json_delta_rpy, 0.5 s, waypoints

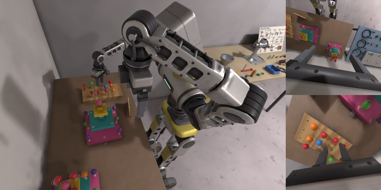R 418 -386 161, 6 4 -100, 67 74 7, 36. L 345 209 606, 0 0 -100, 0 100 0, 110. Base. Camera 451 529 962, -27 -65 -71, -95 29 9

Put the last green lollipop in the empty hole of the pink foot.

{"right": {"position": {"x": 55.6, "y": -99.4, "z": -24.2}, "rotation": {"roll": 0.6, "pitch": 0.3, "yaw": 1.0}}, "left": {"position": {"x": 0.2, "y": -0.1, "z": 0.0}}}
